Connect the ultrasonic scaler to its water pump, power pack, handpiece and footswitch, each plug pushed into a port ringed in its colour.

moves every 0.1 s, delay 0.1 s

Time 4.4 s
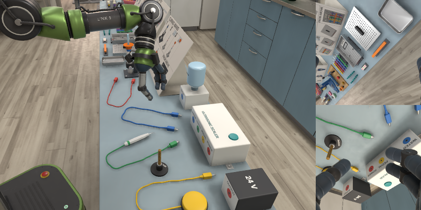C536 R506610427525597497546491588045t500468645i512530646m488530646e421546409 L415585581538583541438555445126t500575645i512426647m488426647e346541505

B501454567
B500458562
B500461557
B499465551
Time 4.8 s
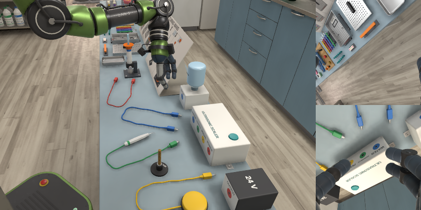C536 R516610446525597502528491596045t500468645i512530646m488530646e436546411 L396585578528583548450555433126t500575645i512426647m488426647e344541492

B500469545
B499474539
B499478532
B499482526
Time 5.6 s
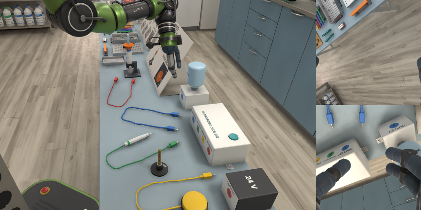C536 R521610460525597505514491599045t500468645i512530646m488530646e447546415 L384585575521583551460555427126t500575645i512426647m488426647e344541480

hold
R498500499 L498501499
R499505499e501505501 L499505499e501505501
R500511499e501511501 L500511499e501511502
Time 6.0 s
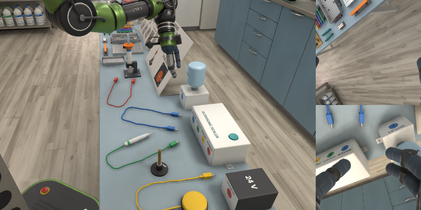C536 R521610460525597505514491599045t500468645i512530646m488530646e447547415 L383585575522583551460555427126t500575645i512426647m488426647e344542480

R500519499e501519502 L500518499e501519502
R500524500e502523502 L500524499e501523501
R499530500e502525502 L499530499e500526501
R499530500e502526502 L499531499e500526500
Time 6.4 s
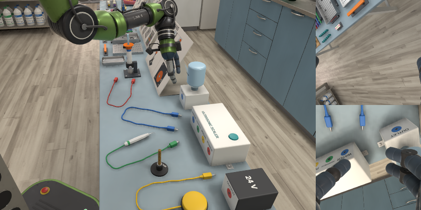C536 R521619460525597505514491599045t500468645i512530646m488530646e447554415 L384593575522583551460555427126t500575645i512426647m488426647e344549480

R499528499e501526501 L499528499e500526501
R500526499e501526501 L499526499e501526501
R500525498e501526501 L499525499e501526502
R500526499e501526501 L499526499e501526502
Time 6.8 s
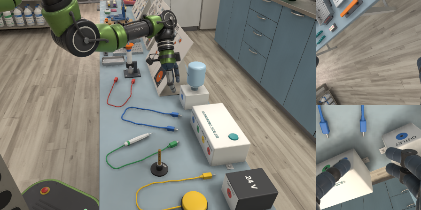C536 R521629460525597505514491599045t500468645i512530646m488530646e447563415 L384603575522583551460555427126t500575645i512426647m488426647e344558480

R499526499e501526501 L499526500e501526502
R499526499e501526501 L499526500e501526502
R499525499e501526501 L499525500e501526502
R499525499e501526501 L500525499e501526501
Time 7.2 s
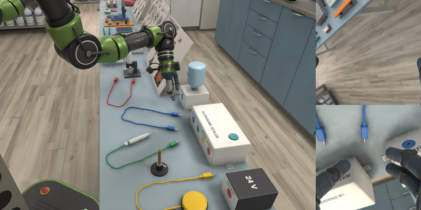C536 R521638460525597505514491599045t500468645i512530646m488530646e447572415 L384613575522583551460555427126t500575645i512426647m488426647e344567480

R499525499e501526501 L500525499e501526501
R499525500e501526501 L500525499e501526501
R499526500e501526501 L499525499e501526501
R499525500e501526501 L499525499e500526501
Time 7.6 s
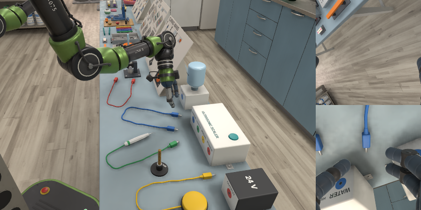C536 R521647460525597505514491599045t500468645i512530646m488530646e447581415 L384622575522583551460555427126t500575645i512426647m488426647e344577480

R500524499e501526501 L499524499e501526501
R500519499e501526501 L499520499e501525502
R500513499e501520501 L499514499e501519502
hold
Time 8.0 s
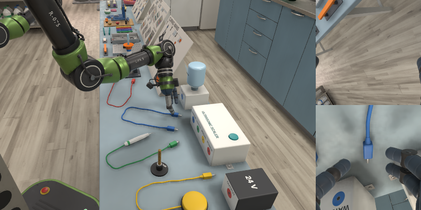C536 R521654460525597505514491599045t500468645i512530646m488530646e447590415 L384629575522583551460555427126t500575645i512426647m488426647e344585480

R499502499
hold
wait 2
R500501500i500499500m500499500
R501503501497503503500t500508500i500495500m500495500
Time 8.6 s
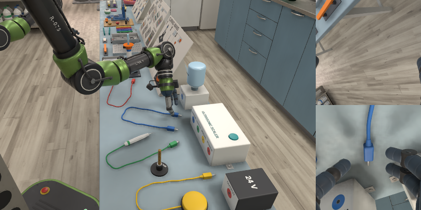C536 R521655460525597505514491599045t500468645i512530646m488530646e447591415 L384630575522583551460555427126t500575645i512426647m488426647e344586480

R503506502494506506500t500510500
R503511502493508507500t500506500i500495500m500495500
R502516501495506505500t500504500i500495500m500495500
R500517500497504503500t500502500i500495500m500495500
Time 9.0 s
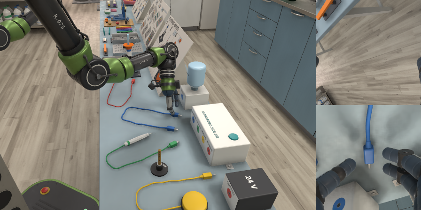C536 R522658461519598498521498598032t500476645i512525646m488525646e454588421 L384630575522583551460555427126t500575645i512426647m488426647e344586480

R500514500t500503499i500498499m500498499
R500508500t500511497i500492498m500492498 L499499499
R499503499t500502500i500498500m500498500
Rt500507498i500494499m500494499
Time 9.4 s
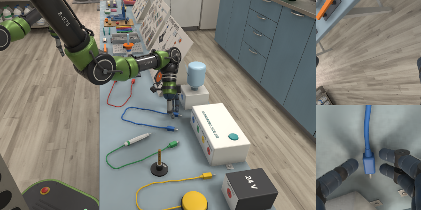C536 R522663461517598496523500597020t500482644i512520645m488520645e455587423 L384630575522583551460555427126t500575645i512426647m488426647e344586480

Rt500499501i500500501m500500501
Rt500508497i500493498m500493498
Rt500500502i500498501m500498501
Rt500500502i500497501m500497501
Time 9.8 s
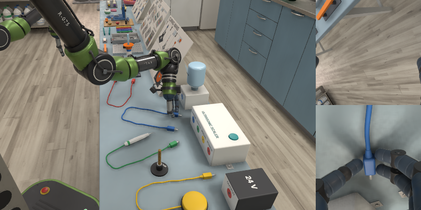C536 R522663461517598496523500597014t500485644i512516646m488516646e455587422 L384630575522583551460555427126t500575645i512426647m488426647e344586480

Rt500502500i500498500m500498500
Rt500514493i500489496m500489496
Rt500524486i500482491m500482491
Ri500482491m500482491
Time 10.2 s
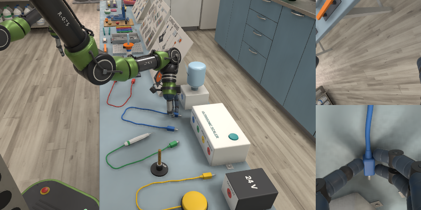C536 R522663461517598496523500597009t500488643i512514646m488514646e455587422 L384630575522583551460555427126t500575645i512426647m488426647e344586480

Rt500522488i500480491m500480491
Rt500521490
hold
hold
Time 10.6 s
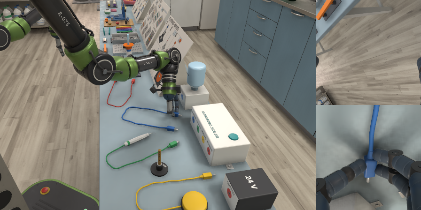C536 R522663461517598496523500597008t500489642i512514645m488515646e455587422 L384630575522583551460555427126t500575645i512426647m488426647e344586480

hold
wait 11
R498485506500495501500
R497473513500489501500
R495471520501482502500
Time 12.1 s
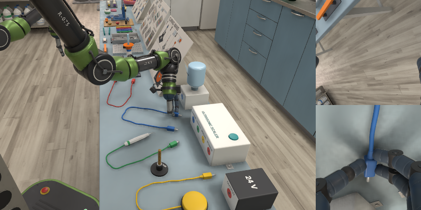C536 R522660462517599496520500598008t500489642i512514645m488515646e455587422 L384630575522583551460555427126t500575645i512426647m488426647e344586480

R493480522500479502500
R492490524500477502500
R492495524500477502500
R492498524500477502500
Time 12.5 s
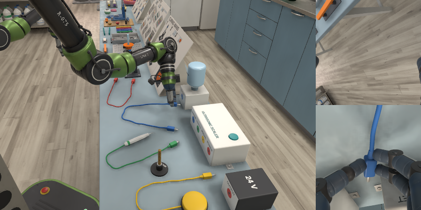C536 R519654471514599501492500600008t500489642i512514645m488515646e453587424 L384630575522583551460555427126t500575645i512426647m488426647e344586480

R494499523500477502500
R501499520500481501500
R508499516500486501500
R508499509501492500500
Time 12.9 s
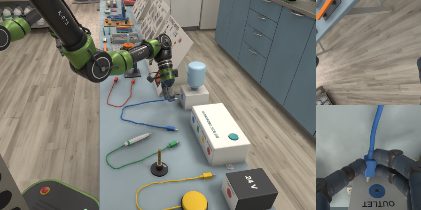C536 R519654478512599504471500596008t500489642i512514645m488515646e453587427 L384630575522583551460555427126t500575645i512426647m488426647e344586480

R505499504
hold
hold
R499499499500500500500
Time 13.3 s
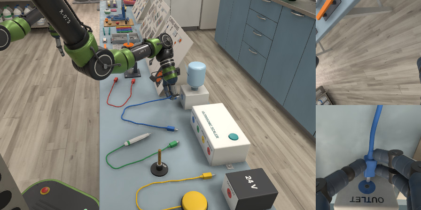C536 R521654480512599505466499594008t500489642i512514645m488515646e453586427 L384630575522583551460555427126t500575645i512426647m488426647e344586480

R500499500
R502499500
R505499500
R507499500
